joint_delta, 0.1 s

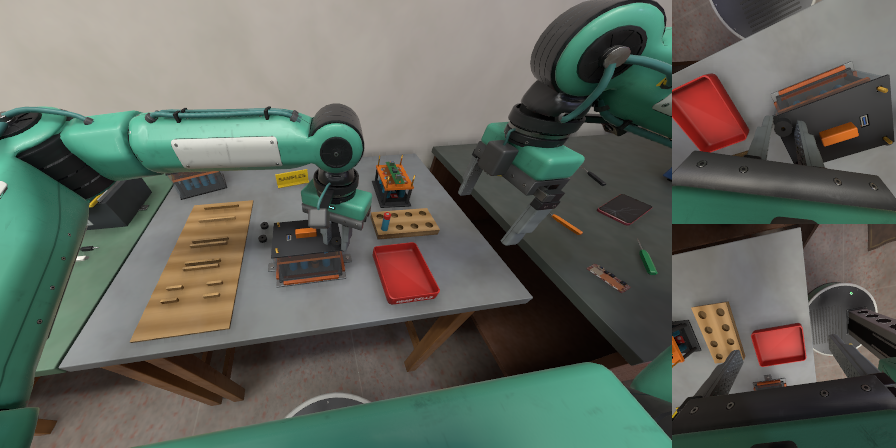R joints 123 68 -89 130 -59 106 -23, 372 -297 215, -1 0 -100, -100 0 1, 110. L joints 103 12 -86 110 103 -92 -115, 427 -56 117, 0 0 -100, 54 84 0, 29. Torso joints 523. Base. Head -8 45. Camera 135 -13 457, 70 -10 -71, -14 -99 0

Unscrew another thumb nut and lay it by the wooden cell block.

L474499524500484475205500 B500500500 E501500
